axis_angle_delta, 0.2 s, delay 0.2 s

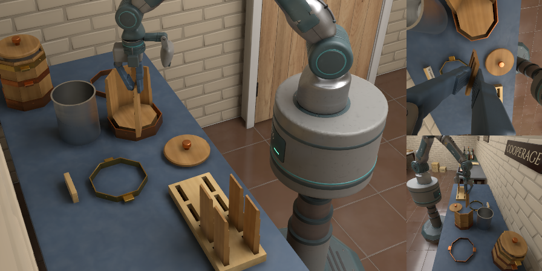R 581 -128 263, 0 1 -100, -99 15 1, 8. Base. Camera 607 1327 1247, -12 -77 -63, -99 16 -1

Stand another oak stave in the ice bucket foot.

position: 3.9 -6.1 -1.3; rotation: -0.01 -0.02 1.00 25.6; gripper: 0.0
base: 0.0 0.0 0.0
